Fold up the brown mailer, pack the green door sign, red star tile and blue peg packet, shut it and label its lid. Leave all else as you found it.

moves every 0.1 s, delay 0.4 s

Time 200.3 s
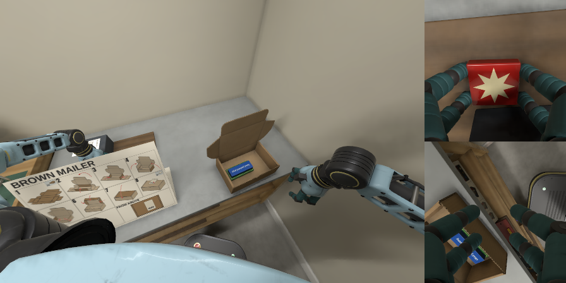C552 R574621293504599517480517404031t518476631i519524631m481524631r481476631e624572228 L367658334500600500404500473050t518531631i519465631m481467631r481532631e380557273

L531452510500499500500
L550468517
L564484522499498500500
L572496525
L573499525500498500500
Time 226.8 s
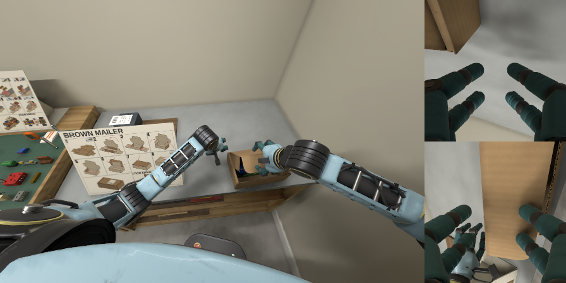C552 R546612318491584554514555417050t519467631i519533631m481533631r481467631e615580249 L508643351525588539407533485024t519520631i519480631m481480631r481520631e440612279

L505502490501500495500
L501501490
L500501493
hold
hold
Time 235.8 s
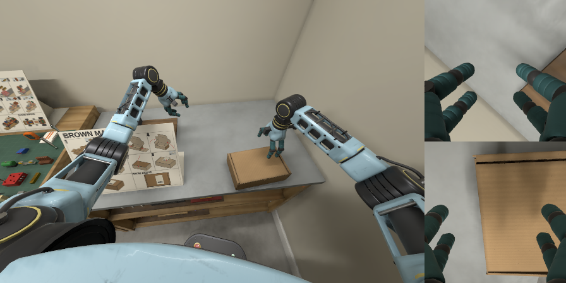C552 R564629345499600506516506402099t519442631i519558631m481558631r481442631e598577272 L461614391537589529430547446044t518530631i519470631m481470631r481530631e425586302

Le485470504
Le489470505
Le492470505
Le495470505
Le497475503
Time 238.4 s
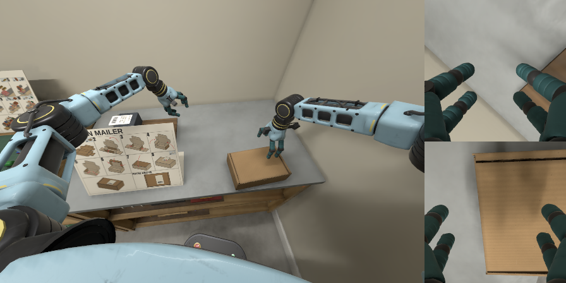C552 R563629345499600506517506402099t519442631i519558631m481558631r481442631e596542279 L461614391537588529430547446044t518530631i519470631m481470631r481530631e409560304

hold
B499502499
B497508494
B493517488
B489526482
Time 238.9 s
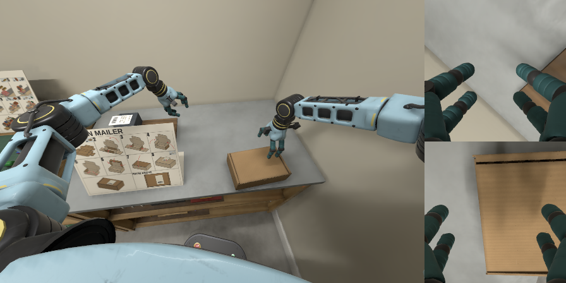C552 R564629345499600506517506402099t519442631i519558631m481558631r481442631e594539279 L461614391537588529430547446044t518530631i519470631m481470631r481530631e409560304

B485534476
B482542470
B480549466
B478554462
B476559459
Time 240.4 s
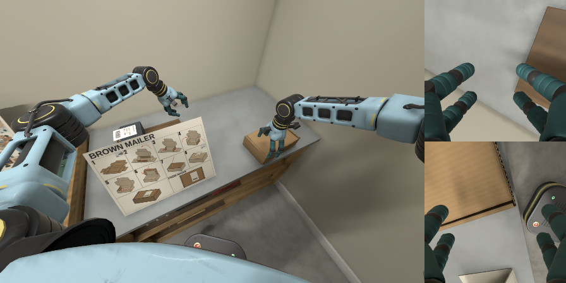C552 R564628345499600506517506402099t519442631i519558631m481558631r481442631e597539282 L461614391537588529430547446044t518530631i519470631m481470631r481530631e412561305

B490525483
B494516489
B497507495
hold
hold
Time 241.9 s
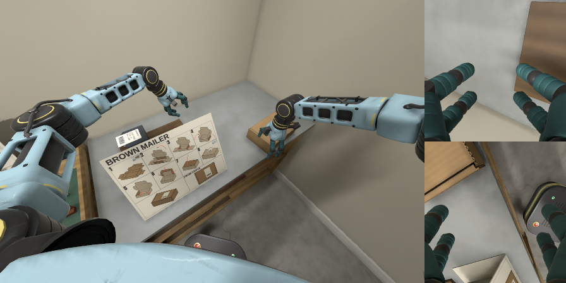C552 R564629345499600505517506402099t519442631i519558631m481558631r481442631e594539279 L461614391537588529430547446044t518530631i519470631m481470631r481530631e409560304

L441501480500502500500
L443502480500502500500
L444502480500502500500
L444503479500502500500
L443504477499502500500
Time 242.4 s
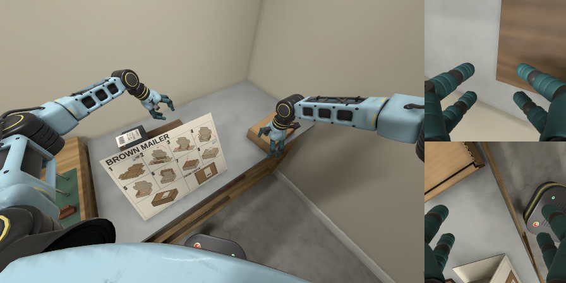C552 R564629345499600506517506402099t519442631i519558631m481558631r481442631e594539279 L442614384538588528429547448044t518530631i519470631m481470631r481530631e399561297

L443505477499502500500
L444507476500502500500
L445508476500502501500
L446510475500502501500
L448513475500502501500
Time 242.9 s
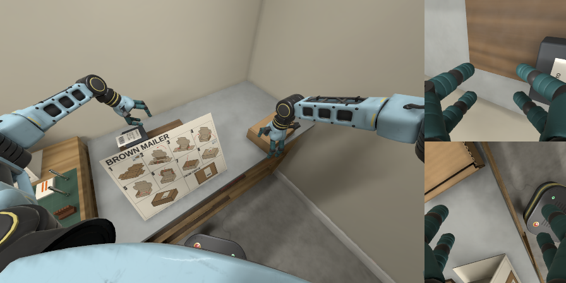C552 R564629345499600506517506402099t519442631i519558631m481558631r481442631e594539279 L416616376539588527428547450044t518530631i519470631m481470631r481530631e388560285

L453523475
L461530477
L475524484
hold
L498502497
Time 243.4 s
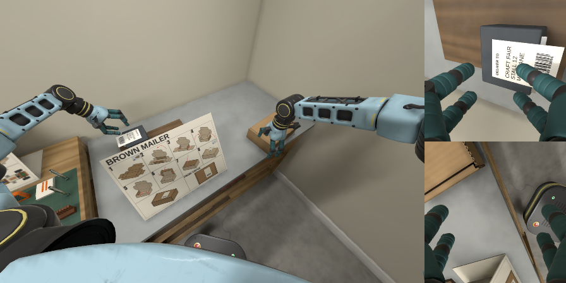C552 R564629345499600506517506402099t519442631i519558631m481558631r481442631e594539280 L391621365540588526426547452044t518530631i519470631m481470631r481530631e383558277

L501499498
L501499498
L501500498
L501507499
L501515499499500500500e505504509
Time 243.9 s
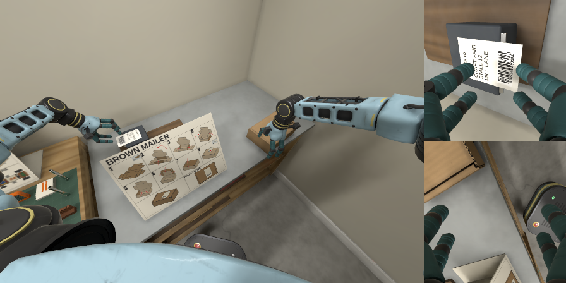C552 R564629345499600506517506402099t519442631i519558631m481558631r481442631e594539279 L383629361539588526426547452044t518530631i519470631m481470631r481530631e382560275

L501520499
L501520500
L501517499
L501514499
L504509500
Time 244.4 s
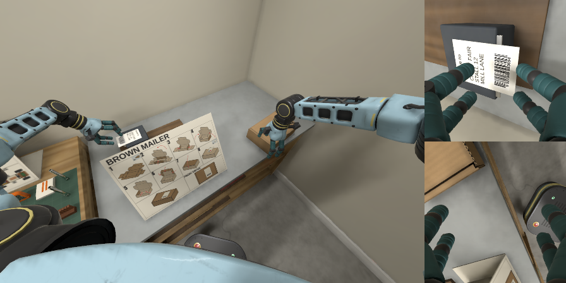C552 R564629345499600506517506402099t519442631i519558631m481558631r481442631e594539280 L383632361539588525426547452044t518530631i519470631m481470631r481530631e382560276

L505507501
hold
L503501500
hold
hold
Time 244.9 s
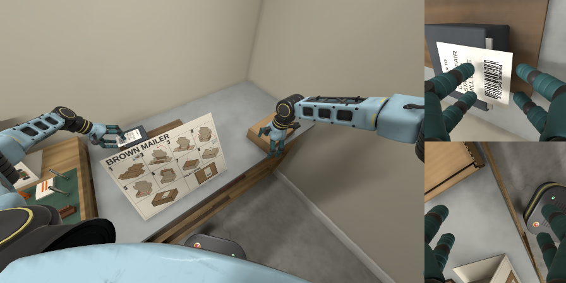C552 R564629345499600506517506402099t519442631i519558631m481558631r481442631e594539279 L383639361539588525426547452044t518530631i519470631m481470631r481530631e384563279

hold
hold
hold
L501498499
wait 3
L502498499t500495500i500505500m500505500r500495500
L502498499501501500500
L501497499t500495500r500495500
L501497499t500495500i500504500m500505500r500495500
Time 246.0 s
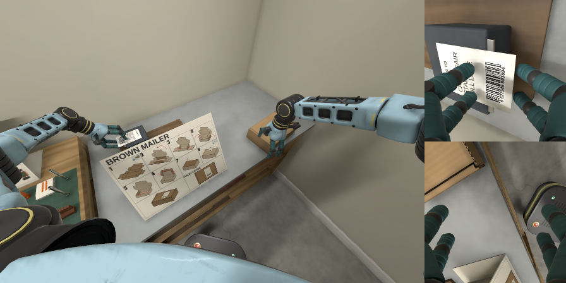C552 R564629345499600506517506402099t519442631i519558631m481558631r481442631e594539279 L384640362539589525426547452044t518530631i519470631m481470631r481530631e385564279

L502496500t500495500i500504500m500505500r500495500
L503496500t500495500i500504500r500495500
L503495500t500495500i500504500m500504500r500495500
L502495499t500495500i500504500m500504500r500495500
L502495499t500495500i500504500m500504500r500495500
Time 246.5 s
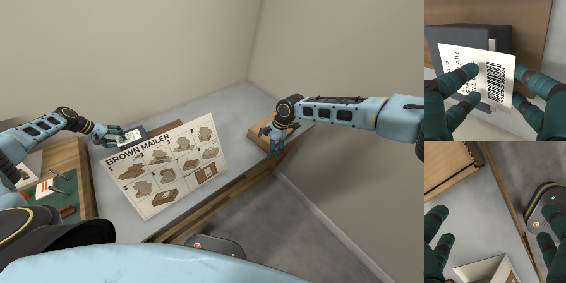C552 R564629345499600506517506402099t519442631i519558631m481558631r481442631e594539279 L384640362540588525425547453032t518523631i519476631m481476631r481524631e385563279

L502495500t500495500i500504500m500504500r500495500
L503495500t500495500i500504500m500504500r500495500
L503495500t500495500i500504500m500504500r500495500
Lt500495500i500499500m500504500r500495500
L502496499t500495500m500504500r500495500
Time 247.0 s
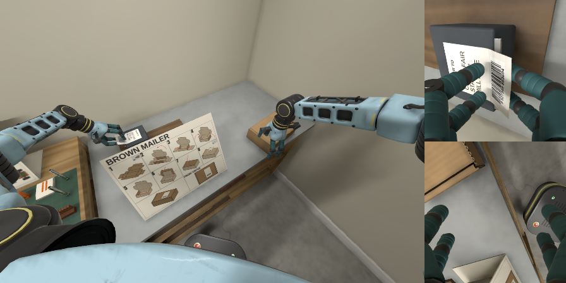C552 R564629345499600506517506402099t519442631i519558631m481558631r481442631e594539279 L385638362540588525425547453018t518515631i519481631m481482631r481516631e384563279

L502496499t500494500m500504500r500495500
Lm500504500r500495500
Lm500504500r500495500
Lm500504500r500497500
Lm500502500
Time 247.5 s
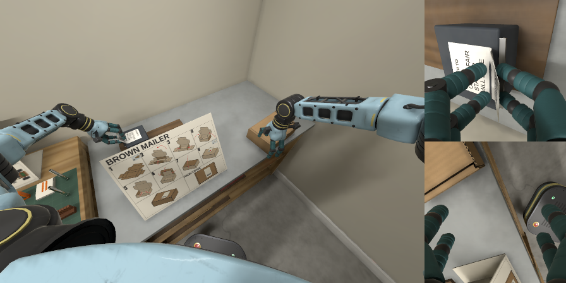C552 R564629345499600506517506402099t519442631i519558631m481558631r481442631e594539279 L386637363540588525425547453009t518507631i519483631m481488631r481509631e384562279

Lt500496498i500504499m500505498r500495497
L501499499t500493497i500509497m500509496r500490495
Lt500492496i500513496m500513494r500486493
hold
Li500508497r500488494
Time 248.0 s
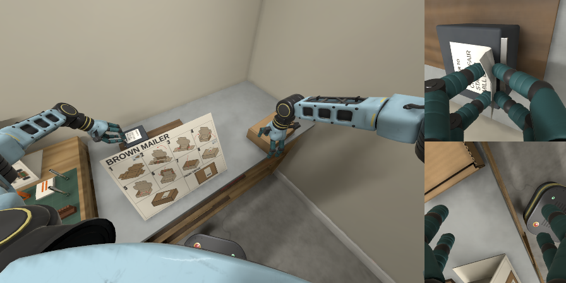C552 R564629345499600506517506402099t519442631i519558631m481558631r481442631e594539280 L386636363540588525425547453006t518504631i519482631m481491631r481506632e384562279

Li500506497
hold
Li500506498m500513494
hold
hold
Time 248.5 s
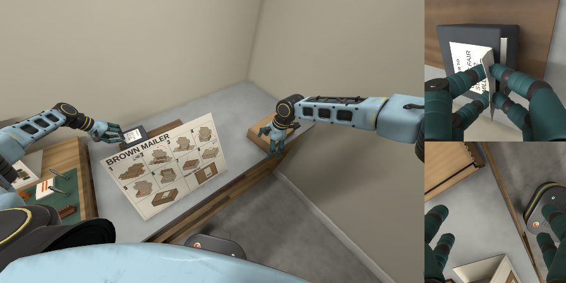C552 R564629345499600506517506402099t519442631i519558631m481558631r481442631e594539280 L386636363540588525425547453000t518501630i519488629m481491631r481504631e384562279

L502493500
L503486500
L504482501
L504480501
L506472502
L508462503
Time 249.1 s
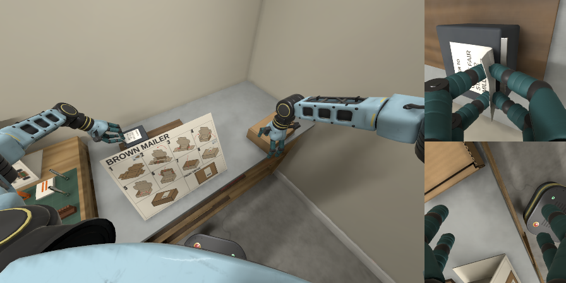C552 R564629345499600506517506402099t519442631i519558631m481558631r481442631e594539280 L386636363540588525425547453000t518501630i519488629m481491631r481504630e384562279

L512454505500499499500
L518452509500498499500
L529462515500496500500
L541474521500493500500
L549485526500492500500
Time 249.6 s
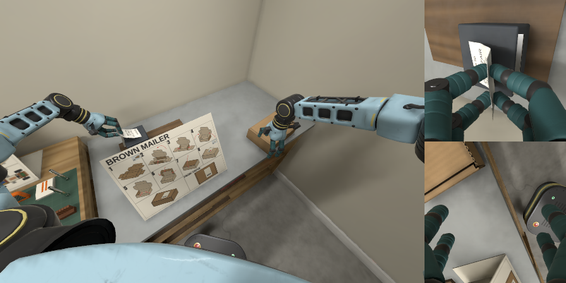C552 R564629345499600505517506402099t519442631i519558631m481558631r481442631e594539279 L388625364539588525425547453000t518500630i519488630m481492631r481504630e383559277

L552490527500491499500
L552493527500491500500e515500523
L552495526501490500500
L553495525501490500500
L553497524501489500500
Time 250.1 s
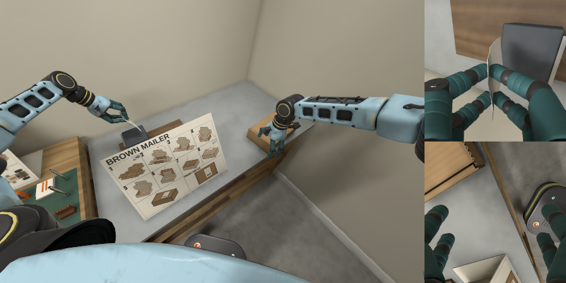C552 R564629345499600506517506402099t519442631i519558631m481558631r481442631e594539280 L401610372538588528429547447000t518500630i519488630m481492631r481504630e384557280

L554499523501489500500
L554500522501488500500
L555501521501488500500
L555502521501488500500
L555502521500488500500
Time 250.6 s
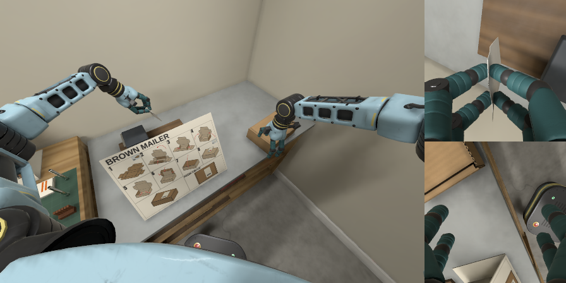C552 R564628345499600506517506402099t519442631i519558631m481558631r481442631e594539279 L424608384533588533438547437000t518500630i519488630m481492631r481504630e391557290

L555502521500488500500
L555502521501488500500
L552502519501489500500e548498523
L536501512501492500500
hold
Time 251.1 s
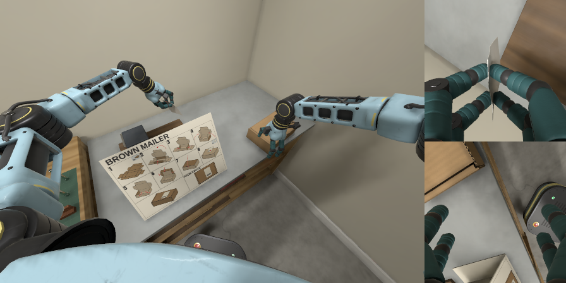C552 R564628345499600506517506402099t519442631i519558631m481558631r481442631e594539279 L448609395526588539451547427000t518500630i519488630m481492631r481504630e405558302

hold
L499500498
hold
hold
hold
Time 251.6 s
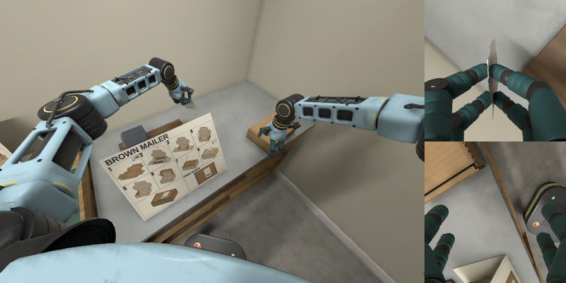C552 R564629345499600506517506402099t519442631i519558631m481558631r481442631e593539279 L467610402520588542462547420000t518500630i519488630m481492631r481504630e420558310

hold
L499500498
hold
hold
hold
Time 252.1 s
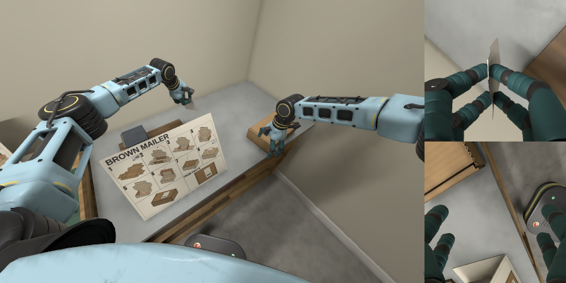C552 R564629345499600505517506402099t519442631i519558631m481558631r481442631e594539279 L467610402520588543462547420000t518500630i519488630m481492631r481504630e421558310

hold
L501499499 B502496502
B504489507
L502499499 B508481512
B511474516
B515466520
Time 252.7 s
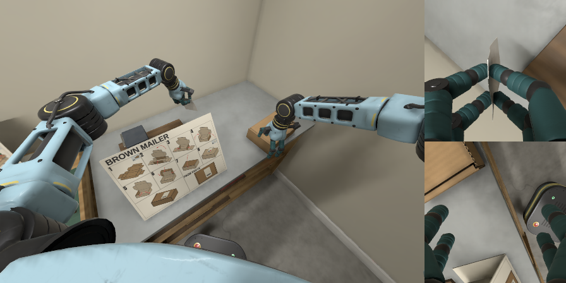C552 R564629345499600506517506402099t519442631i519558631m481558631r481442631e594539279 L467610402520588543462547420000t518500630i519488630m481492631r481504630e420558310

Lt500496498m500513493 B517460524
B520454528
B522449531
B525444534
B527440536
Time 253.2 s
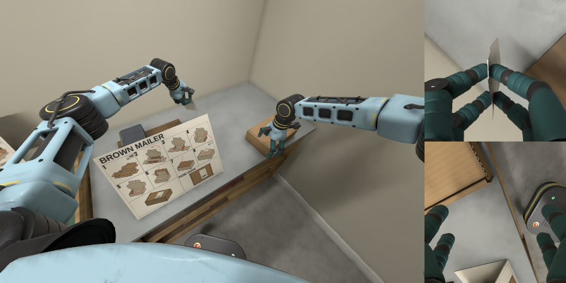C552 R564628345499600506517506402099t519442631i519558631m481558631r481442631e595539279 L468610402521588543462547421000t518500630i519488630m481492631r481504630e422558310

B528438537
B529436539
B529435540
B529435539
B529436538
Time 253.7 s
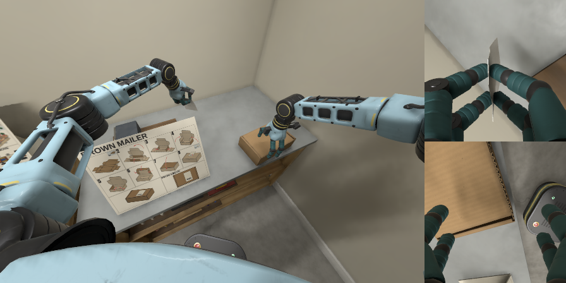C552 R564628345499600506517506402099t519442631i519558631m481558631r481442631e594539280 L467610403521588543462547421000t518500630i519488630m481492630r481504630e421558311

B528438538
B526441536
B524445533
B523449531
B520455528
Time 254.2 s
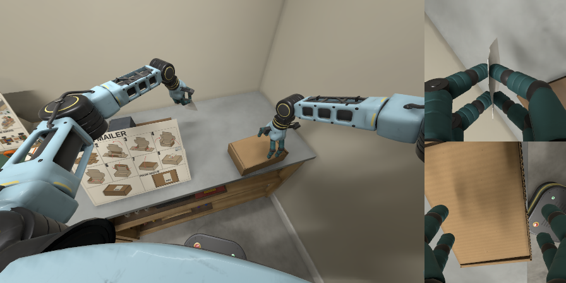C552 R564628345499600506517506402099t519442631i519558631m481558631r481442631e594539280 L467610402520588543462547421000t518500630i519488630m481492630r481504630e421558310

B517461524
B514467520
B511474516
B508482511
B504489506
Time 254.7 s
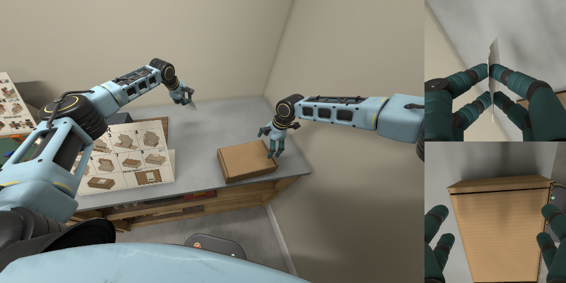C552 R563629345499600506517506402099t519442631i519558631m481558631r481442631e593539279 L467610402520588543462547421000t518500630i519488630m481492630r481504630e420558310

hold
hold
hold
hold
Lr500488493
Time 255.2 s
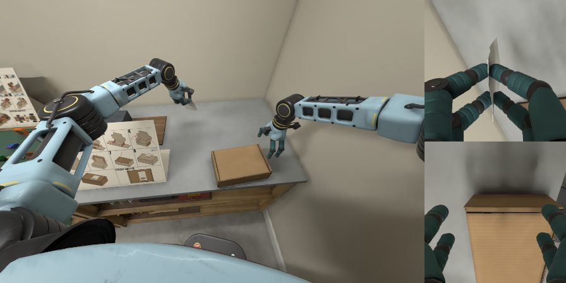C552 R563629344499600505517506402099t519442631i519558631m481558631r481442631e593539279 L467610402520588543462547420000t518500630i519488630m481492630r481504630e419558310

hold
hold
hold
L512500480502495500500
L526501462503490499500
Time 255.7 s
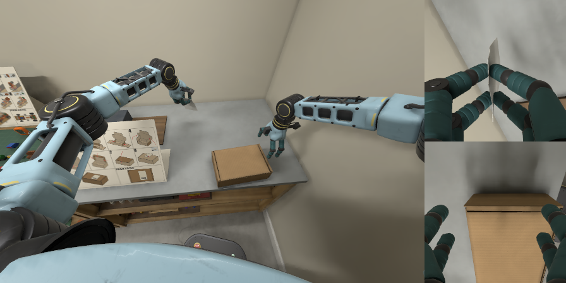C552 R564629345499600505517506402099t519442631i519558631m481558631r481442631e594539279 L467610402520588543462547420000t518500630i519488630m481492630r481504630e421558310

L535501448504487499500
L537501445505486498500
L538502445505486498500
L539503447505486498500
L539503448505486499500e513502506
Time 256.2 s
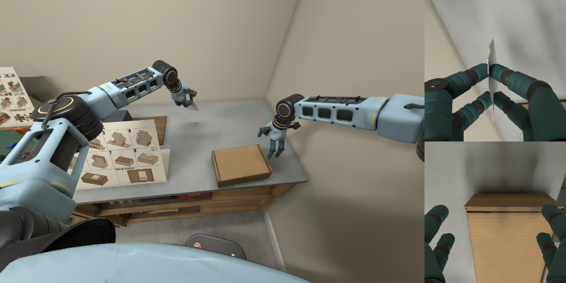C552 R564629345499600505517506402099t519442631i519558631m481558631r481442631e594539279 L471611397518587545466549419000t518500630i519488630m481492630r481504630e417558308

L540503448505487499500
L540503448506488499500
L541504449507488499500
L542505449507489500500
L542506451507489500500e550512510
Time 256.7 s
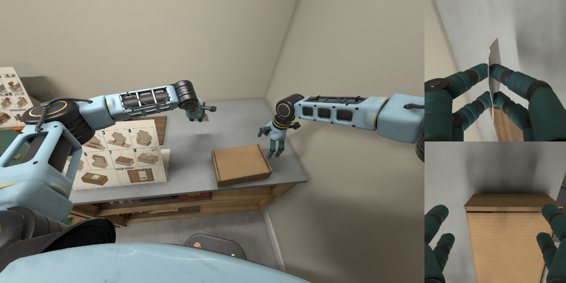C552 R564628345499600505517506402099t519442631i519558631m481558631r481442631e594539279 L487611374509583555485556419000t518500630i519488630m481492630r481504630e414559308

L545506453507489500500e557510508
L548506458507490500500m500512494
L552506466506491500500
L556506474505493500500
L559506482504494500500
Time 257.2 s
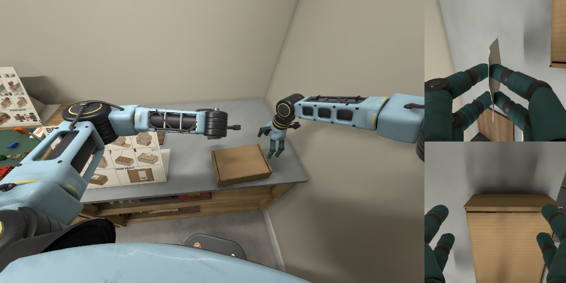C552 R564628345499600505517506402099t519442631i519558631m481558631r481442631e594539279 L505613352499577564500564423000t518500630i519488630m481492630r481504630e429563312

L558506487503496500500e565505481
L540503492
L519501496
L503500499500500499500
L498500501
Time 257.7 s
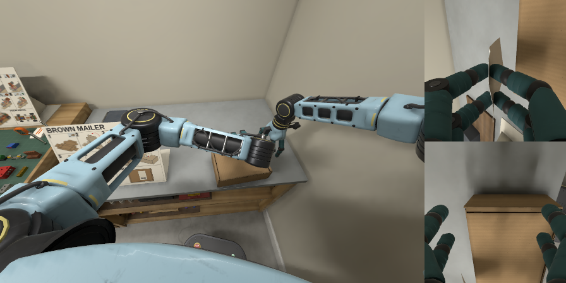C552 R564629345499600506517506402099t519442631i519558631m481558631r481442631e593539279 L528616338489570570510571430000t518500630i519488629m481492630r481504630e459569310

hold
hold
hold
L499499499
L498499500
